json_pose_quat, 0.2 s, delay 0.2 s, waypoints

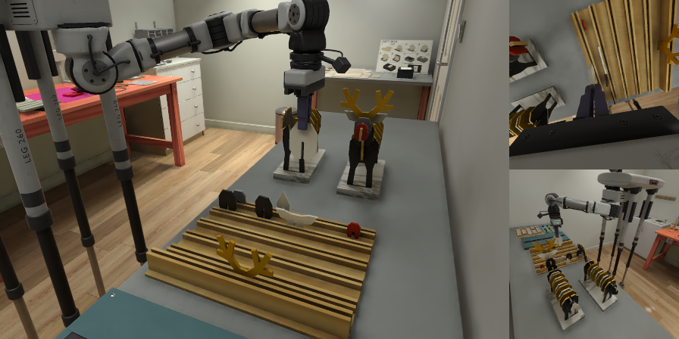R 760 81 269, 0 0 -100, -13 -99 0, 4. Base. Camera 955 -640 493, -37 83 -41, 92 40 -2
{"arm": {"position": [0.760, 0.081, 0.269], "rotation": [0.001, 0.998, -0.067, 0.001], "gripper": 0.004}, "base": [0.000, 0.000, 0.000]}

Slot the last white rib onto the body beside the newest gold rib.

{"arm": {"position": [0.735, 0.158, 0.332], "rotation": [0.000, 0.998, -0.065, -0.003], "gripper": 0.000}}
